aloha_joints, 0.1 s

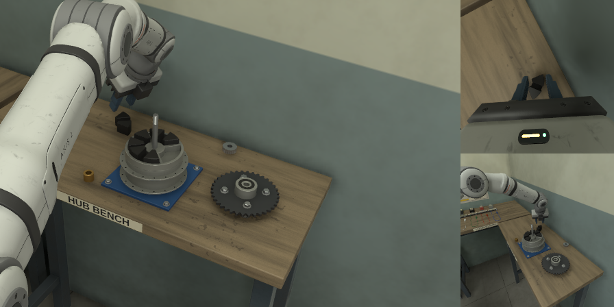R joints -28 70 50 31 47 108, 717 448 884, 7 46 -88, 99 -15 0, 36. Torso joints 566. Camera -80 -366 1581, 69 43 -59, 59 -80 11
[-0.493, 1.227, 0.871, 0.543, 0.814, 1.885, 0.32, 0.566]

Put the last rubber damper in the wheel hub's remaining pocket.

[-0.494, 1.230, 0.873, 0.544, 0.805, 1.882, 0.32, 0.566]
